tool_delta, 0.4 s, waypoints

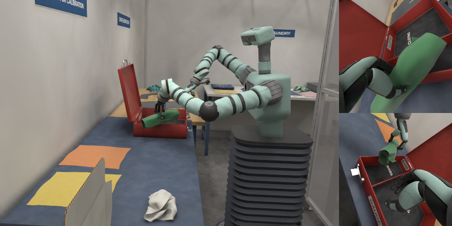R 126 352 1790, 8 100 3, -92 9 -39, 23, tips 12 21 104, 18 57 105, 3 58 105. L -37 400 1610, 1 100 -2, 51 -2 -86, 21, tips 13 -22 105, 17 -54 105, 4 -55 106. Base. Camera 528, 1 23 97, 100 -4 0

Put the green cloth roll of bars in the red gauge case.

R500500499500500501500t500500500i500500500m500500500 L517477496499500529486t504460480i499525489m500513493 B500500500
